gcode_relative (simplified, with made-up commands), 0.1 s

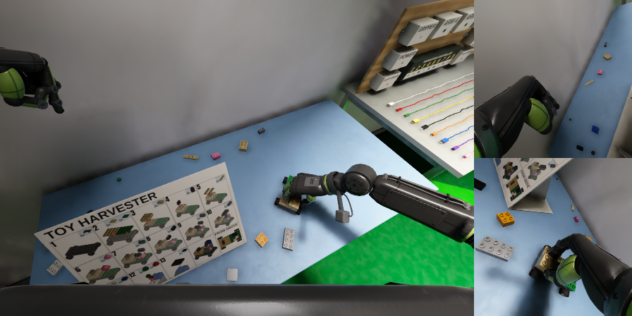R 355 -199 809, 0 2 -100, 39 92 2, 25, tips 16 26 124, 23 66 125, 7 65 125, -10 43 56, -22 42 51. L 395 358 1171, 0 -1 -100, -99 17 0, 0, tips 21 -43 81, 18 -44 123, 6 -43 75, -10 -40 66, -22 -39 60. Base. Head 0 54. Camera 92 1 1415, 59 0 -81, 0 -100 0

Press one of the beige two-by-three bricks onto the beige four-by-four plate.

T1 G91 G1 X-0.1 Y0.0 Z-1.1 A0.0 B0.0 C0.0 S10.3
T2 G91 G1 X-0.4 Y0.0 Z0.1
